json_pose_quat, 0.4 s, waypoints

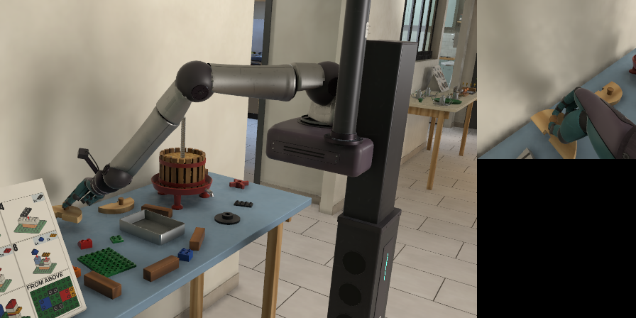R 695 347 78, 58 46 -67, 63 -78 0, 5, tips 15 33 124, 16 60 125, 6 44 67, -10 40 59, -21 40 54. Base. Camera -460 1214 620, 52 -81 -27, -83 -56 5
{"arm": {"position": [0.695, 0.347, 0.078], "rotation": [0.134, -0.861, -0.304, -0.385], "gripper": 0.005, "thumb": [0.015, 0.033, 0.124], "index": [0.016, 0.060, 0.125], "middle": [0.006, 0.044, 0.067], "ring": [-0.010, 0.040, 0.059], "little": [-0.021, 0.040, 0.054]}, "base": [0.000, 0.000, 0.000]}

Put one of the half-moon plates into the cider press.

{"arm": {"position": [0.695, 0.346, 0.090], "rotation": [0.133, -0.862, -0.304, -0.384], "gripper": 0.000, "thumb": [0.016, 0.042, 0.121], "index": [0.017, 0.052, 0.122], "middle": [0.006, 0.044, 0.063], "ring": [-0.010, 0.040, 0.058], "little": [-0.021, 0.040, 0.052]}, "base": [0.000, -0.001, 0.000]}
